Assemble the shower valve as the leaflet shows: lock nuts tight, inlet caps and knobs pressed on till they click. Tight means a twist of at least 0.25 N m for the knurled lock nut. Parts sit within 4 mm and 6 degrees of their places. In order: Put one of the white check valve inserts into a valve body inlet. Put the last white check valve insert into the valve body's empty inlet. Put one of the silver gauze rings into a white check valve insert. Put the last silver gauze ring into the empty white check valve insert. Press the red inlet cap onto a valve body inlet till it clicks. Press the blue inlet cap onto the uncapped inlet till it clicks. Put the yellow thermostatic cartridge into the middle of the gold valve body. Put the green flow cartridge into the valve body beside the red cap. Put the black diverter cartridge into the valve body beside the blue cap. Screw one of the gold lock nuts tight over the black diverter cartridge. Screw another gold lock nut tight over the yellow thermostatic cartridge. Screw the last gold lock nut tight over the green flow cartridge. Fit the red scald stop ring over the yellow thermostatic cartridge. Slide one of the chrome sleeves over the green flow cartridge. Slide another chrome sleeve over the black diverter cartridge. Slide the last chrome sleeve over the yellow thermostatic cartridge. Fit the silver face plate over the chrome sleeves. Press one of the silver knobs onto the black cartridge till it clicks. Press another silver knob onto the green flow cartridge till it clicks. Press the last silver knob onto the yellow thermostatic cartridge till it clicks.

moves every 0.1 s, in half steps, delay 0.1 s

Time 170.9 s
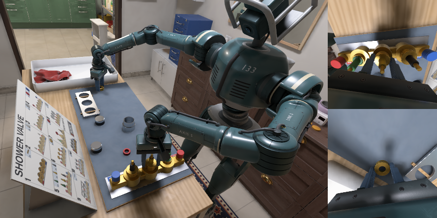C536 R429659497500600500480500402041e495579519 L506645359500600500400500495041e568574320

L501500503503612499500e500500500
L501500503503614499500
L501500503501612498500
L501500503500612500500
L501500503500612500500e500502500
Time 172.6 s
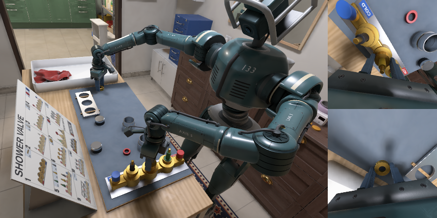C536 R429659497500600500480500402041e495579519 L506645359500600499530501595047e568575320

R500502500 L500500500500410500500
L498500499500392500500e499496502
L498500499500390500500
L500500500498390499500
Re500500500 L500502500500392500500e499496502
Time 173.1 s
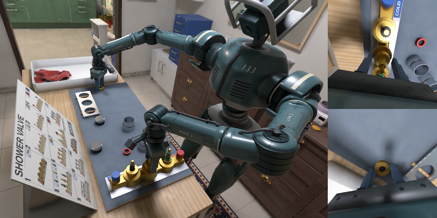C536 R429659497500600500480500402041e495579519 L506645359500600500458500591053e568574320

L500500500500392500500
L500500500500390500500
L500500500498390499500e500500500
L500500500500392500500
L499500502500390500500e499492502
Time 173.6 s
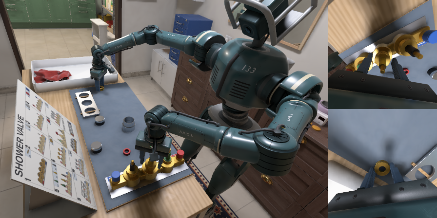C536 R429659497500600500480500402041e495579519 L506645359500600500401500513053e568574320

L500502500500390500500
L500498500498390499500
L500498500500390500500e500496500
L500500500500390500500
L498502499500392500500
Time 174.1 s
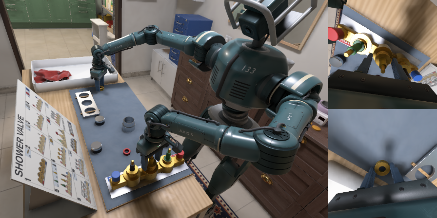C536 R429659497500600500480500402041e495579519 L506645360499600500444499417053e568573320

L498502499500392500500e500498500
L500500500500390500500
L500500500500390500500e499490502
L500500500501390498500
L499498502500392500500
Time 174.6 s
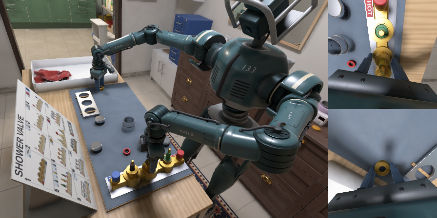C536 R429659497500600500480500402041e495579519 L506645359499600500540500408053e568572320

L500500500500390500500e500496500
L500502500500390500500
L500500500500390500500
L500500500498392499500e499494502
L500500500498396499480
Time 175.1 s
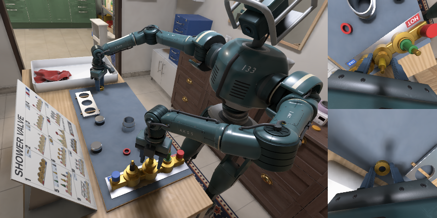C536 R429659497500600500480500402041e495579519 L506645360499600500597501475053e568571320

L498500499500424500500
L500500500500458500500
hold
L500500500500508500500
L500500500500550500500e500498500
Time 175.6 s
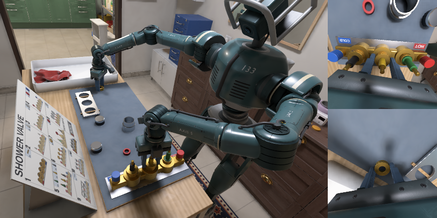C536 R429659497500600500480500402041e495579519 L506645359500600499595501532041e567571321

L500500500500588500500
L500500500500608500490e500500500
L500500500502612501500
L500500500500612500500
L500500500500612500500e500500500
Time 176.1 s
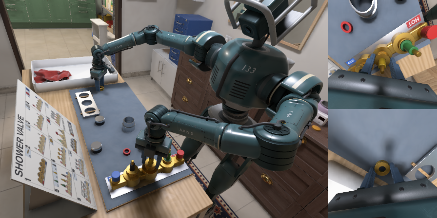C536 R429659497500600500480500402041e495579519 L506645359499600500587500450041e568572320

L500500500500612500500
L499500502501612498500
L499500502501612498500
L499500502502612501500e500500500
L499500502502612501500
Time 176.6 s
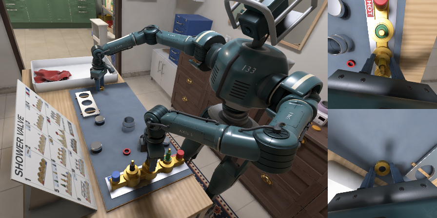C536 R429659497500600500480500402041e495579519 L506645359500600500502500400041e568573320

L499500502502612501500
L499500502502614501500e501506498
L499500502502614501500
L499500502501612498500
L499500502501612498500e499502502
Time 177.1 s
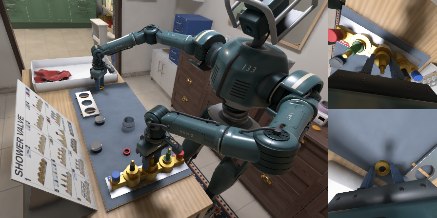C536 R429659497500600500480500402041e495579519 L506645359499600500415499447041e568574320

L499500502503612499500
L501500503503612499500e500502500
L501500503501612498500
L501500503500612500500e500502500
L501500503501612498500
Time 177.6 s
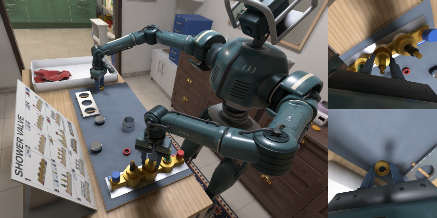C536 R429659497500600500480500402041e495579519 L506645359500600500407500536041e568574320

L501500503501612498500e499500502
L501500503501612498500
L501500503500612500500
L501500503501612498500e501500498
L502500501501604498500
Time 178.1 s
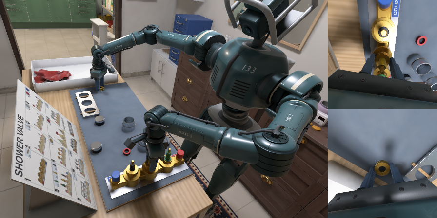C536 R429659497500600500480500402041e495579519 L506645359500600499482501598041e568575320

L502500501500566500500
L502500501500526500500
hold
hold
L502500501501500498512
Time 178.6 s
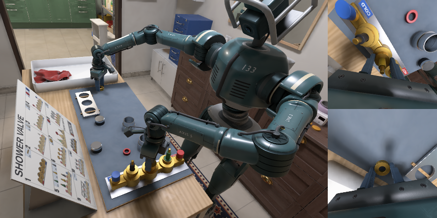C536 R429659497500600500480500402041e495579519 L506645359499600499533501595041e568575320

hold
L500500500500496500500
L498500499500484500500
L500500500500448500500e498496499
L500500500500414500500
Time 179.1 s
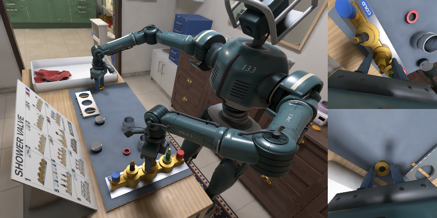C536 R429659497500600500480500402041e495579519 L506645359500600499528501596053e568575320

Re500498500 L500500500500398500500e500494500
Re504504502 L500502500500394500500
L500500500498394499500
L500500500498392499500
L498500499500392500500
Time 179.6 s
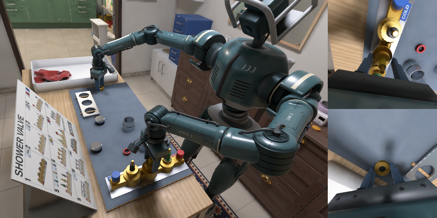C536 R429659497500600500480500402041e495579519 L506645359500600500436500576053e568575320

Re500498500 L498500499500394500500e500496500
L500500500500394500500
L499500502498392499500
L500500500498394499500e499494502
L500500500500394500500
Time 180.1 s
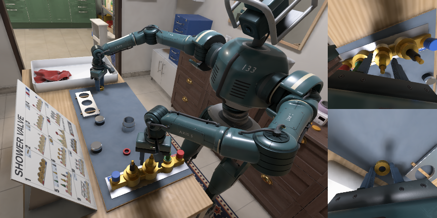C536 R429659497500600500480500402041e495579519 L506645359500600500400500498053e568574320

L500500500500394500500
L500500500500394500500e500498500
L500500500500392500500
L500500500500394500500e500496500
L500502500498394499500
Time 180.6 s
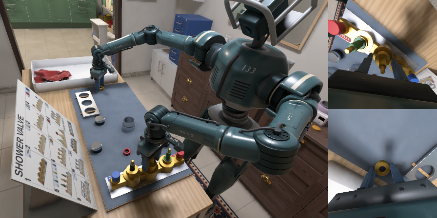C536 R429659497500600500480500402041e495579519 L506645359499600500446500416053e568573320

L499500502498398499477e499494502
L499500502500426500500
L498500499500458500500
hold
L499500502502506501500
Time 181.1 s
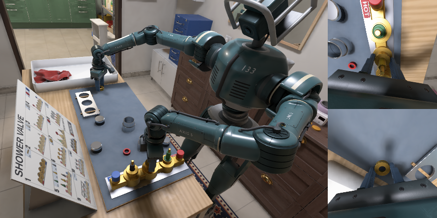C536 R429659497500600500480500402041e495580519 L506645359500600499519499402041e568573320

L499500502502544501500
L499500502500580500500e500500500
L499500502500596500500
L499500502500600500500
L499500502500600500500e500502500
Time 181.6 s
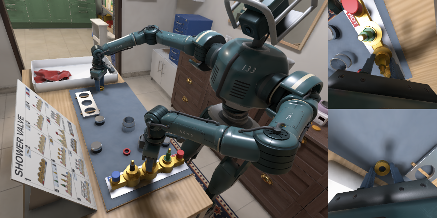C536 R429659497500600500480500402041e495579519 L506645359500600500471500404041e568573320

L499500502503600499500
Re500498500 L499500502503600499500e500498500
L499500502502598501500
L499500502500598500500
L499500502500600500500
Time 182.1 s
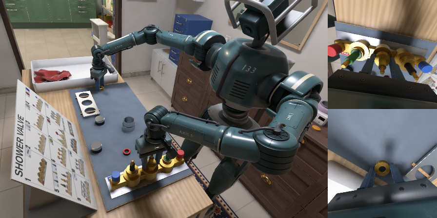C536 R429659497500600500480500402041e495579519 L506645359500600500407500464041e568574320

L499500502500600500500e500502500
Re504504502 L499500502503598499500
L501500503503598499500
L501500503500598500500e499498502
L499500502500600500500
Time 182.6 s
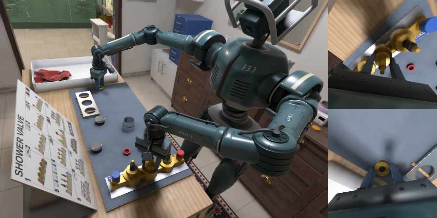C536 R429659497500600500480500402041e495579519 L506645359500600500414500551041e568575320

L499500502500598500500
L500500500502588501500
L499500502502574501500e501500498
L499500502500558500500
L499500502500546500500
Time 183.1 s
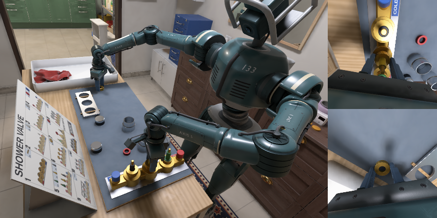C536 R429659497500600500480500402041e495579519 L506645359500600500478500598041e568575320

L500500500500528500500
hold
hold
hold
hold
R500478500500496500500 L500498500500502500513
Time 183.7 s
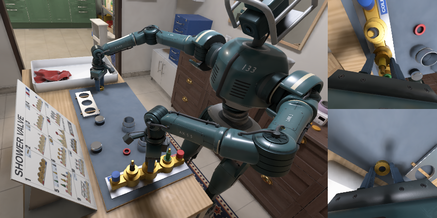C536 R429659497500600500480500402041e495579519 L506645359500600500499500600041e568575320

R501450498500490500500
R507418490499482502500
R519406476500474500500 L501494498
R536420451500470500500 L501472498
R554448426500470500500 L501448498500498500500
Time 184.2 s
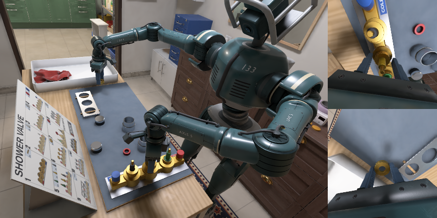C536 R431644495500600500493500400041e498575523 L506645359500600500499500600054e568575320

R564472414501470498500 L506430496500484500500e510462494
R566484410501470498500 L517424493500468500500e519452489
R568490407499470497500e494494490 L532436485500444500500
R568490407498470499500e488490485 L550454476501424498500
R569490405500470500500e482492477 L568478468501406498500
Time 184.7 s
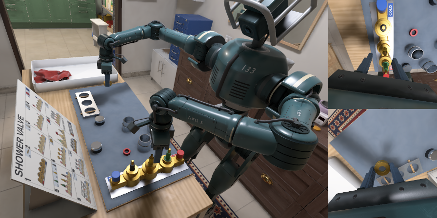C536 R448636470500600500523500403041e498573523 L511627357499600500469500595054e576564315

R568490407501470498500e477496470 L582494463499396497500
R567490409501470498500e473494461 L587504462499390497500
R567490409498470499500e470490453 L589506462500388500500
R567490409498470499500e470486449 L590508461500388500500
R567490409500470500500e468492441 L590508461499388497500
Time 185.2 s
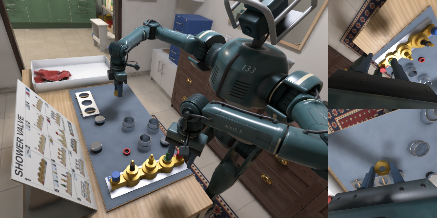C536 R464633448500600501547501412041e493572516 L531626348500600500407500537054e593561306

R569490409500470500500e468492434 L591508459499388497500
R567490409498470499500e470486426 L588506460501388498500
R567490409500470500500e471492416 L590508461501388498500
R567490409500470500500e475494408 L587506462499394497500
R567490409500470500500e480492407 L572506469499420497500
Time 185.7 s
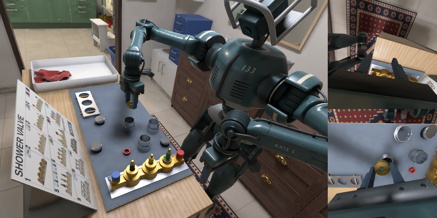C536 R482631423499600500570501428041e485569497 L555628337499600501420500439054e621564301

R567490409498470499500e488486401 L552504477498448499500
R566490406498470499500 L527502487498474499500
R565490408500470500500 L509500496
R567490409500470500500
R567490409500470500500 L500500500
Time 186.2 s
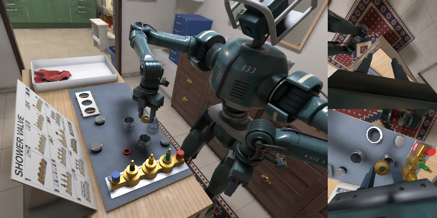C536 R500628398500600500587501450041e482566470 L566629332499600500454499411054e636568302

R567490409500470500500
R564494409498472499500
R561506417498474499500
R552518430498478499500
R532526456500488500500
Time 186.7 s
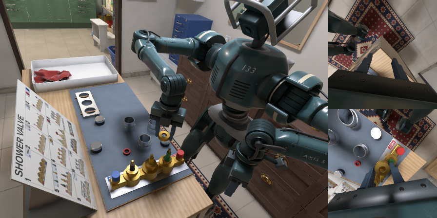C536 R517627374500600501597500475041e489567442 L567629332500600499453499412054e635568302

R513528480
R503518495
R500506500497500501500
hold
R497500501500500500500
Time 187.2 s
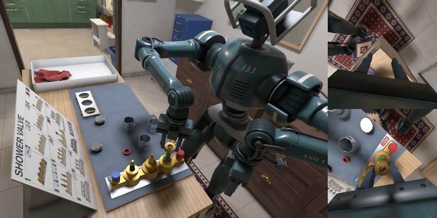C536 R522632368500600500598500480041e492570436 L566629332500600499453499412054e635568302

hold
R500498500
hold
hold
R500500500
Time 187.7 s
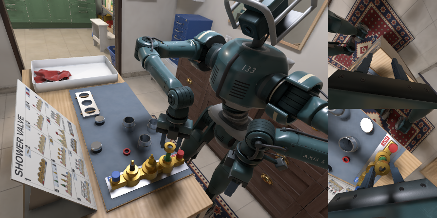C536 R521632368500600500598500480041e492570436 L566629332500600500453499412054e635568302

hold
R500502500
R501510498
R502518496e504504493
R501524498e502504496
R500526500
R500528500
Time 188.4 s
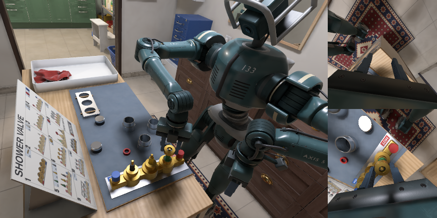C536 R522637367500600500598500480041e492571435 L566629332500600500453499412054e635568302

R500528500
R500530500
R500534500
R500528500
R500518500
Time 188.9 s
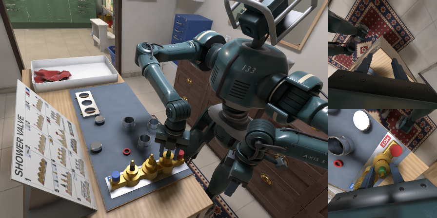C536 R522644367500600501598500480041e492575434 L566629332500600500453499412054e635568302

R500508500
hold
hold
R500506500500544500500
R500506500500590500500
R500506500500610500500
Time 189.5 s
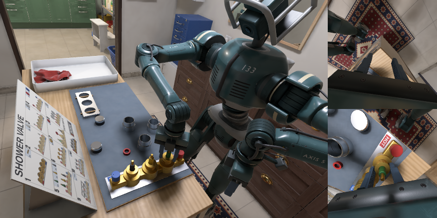C536 R522645367500600500595500469041e492576434 L567629332500600499453499412054e635568302

R500506500500612500500
R500506500500612500500
R500506500500612500500
R500506500500614500500
R500506500500614500500
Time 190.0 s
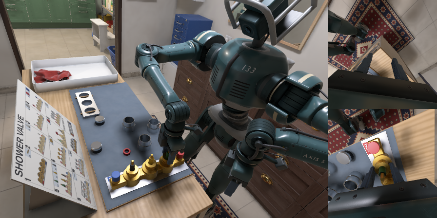C536 R522645368500600500525500403041e492576435 L567629332500600499453499412054e635568302

R501506498500612500500
R501506498502612501500
R501506498500612500500
R501506498500612500500
R501506498500612500500
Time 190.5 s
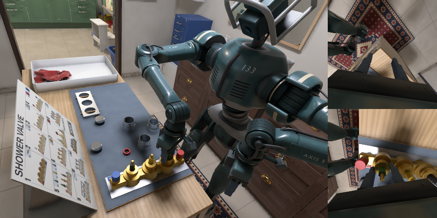C536 R522645368500600500430500429041e492577435 L567629332500600499453499412054e635568302

R501506498500612500500
R501506498500612500500
R501506498500612500500
R501506498500612500500
R499506497499612502500e501496498
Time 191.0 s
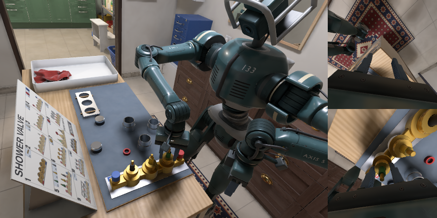C536 R522646368500600500402500522041e492578435 L567629332500600499453499412054e635568302

R499506497499612502500
R499506497500612500500
R499506497500612500500
R499506497500612500500
R499506497500612500500
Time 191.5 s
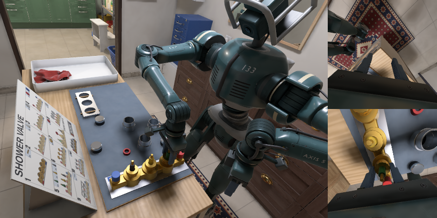C536 R522646368500600500467500594041e492577435 L567629332500600499453499412054e635568302

R499506497500612500500
R499506497500612500500
R498506499500606500500
R498506499500568500500
R498506499502526501500
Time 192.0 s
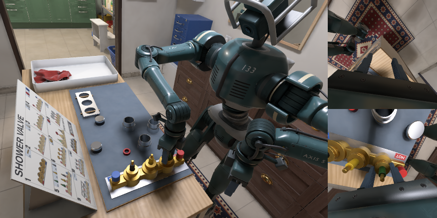C536 R522646367500600500562500579041e492578435 L567629332500600499453499412054e635568302

hold
hold
R500500500
hold
hold
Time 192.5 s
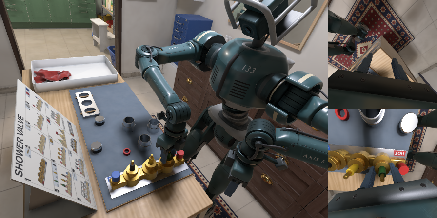C536 R522646367499600500570500571041e492578435 L566629332500600500453499412054e635568302

hold
R498502499500502500512
R500504500
R500504500500496500500
R500502500500484500500
R500500500501448498500
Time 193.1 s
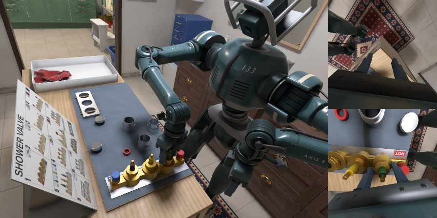C536 R522646367499600500570500572053e492578435 L566629332500600500453499412054e635568302

R500500500501412498500
R500498500500394500500
R500498500500390500500
R500498500500390500500
R500500500500390500500
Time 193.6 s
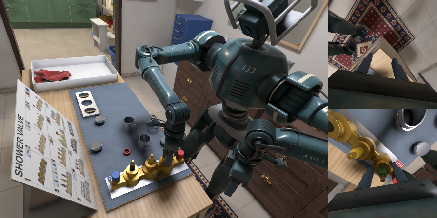C536 R522646367500600501502499600053e492578435 L566629332500600500453499412054e635568302

R500500500498390499500
R500500500500390500500
R500500500500392500500
R500500500500392500500
R500500500501390498500
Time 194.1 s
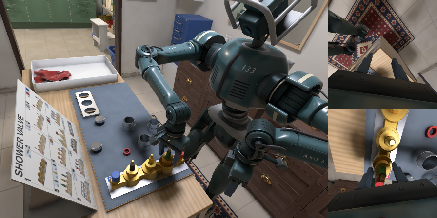C536 R522646367500600500412499547053e492578435 L566629332500600500453499412054e635568302

R500500500501390498500
R500500500500392500500e499494502
R500502500498392499500
R500500500500390500500
R500500500500390500500
